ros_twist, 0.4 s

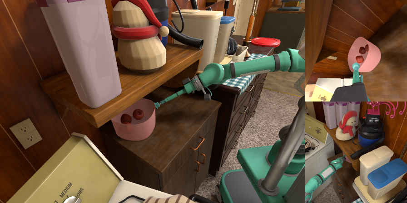R 204 661 165, 5 88 -47, 49 -43 -76, 40. Camera -486 692 668, 82 -2 -57, -8 -99 -8

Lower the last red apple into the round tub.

twist: {linear: {x: -0.005, y: -0.093, z: 0.007}, angular: {x: -0.05, y: 0.01, z: -0.31}}
gripper: {position: 0.040}
